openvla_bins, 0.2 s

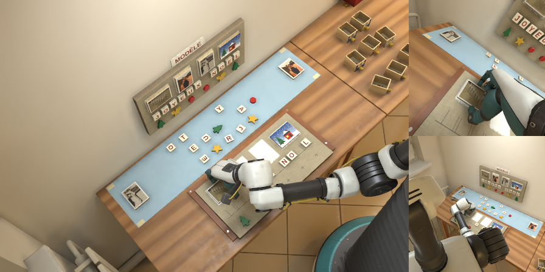R 53 159 1361, 0 57 82, -73 -56 39, 37, tips 15 11 117, 16 82 117, 6 45 64, -10 43 57, -22 42 52. Base. Camera 1298, -8 -47 -88

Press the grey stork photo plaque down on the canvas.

128 126 124 128 131 127 98 128 128 128 128 128 128 128 128 128 128 128 128 128 128 128 128 128 128
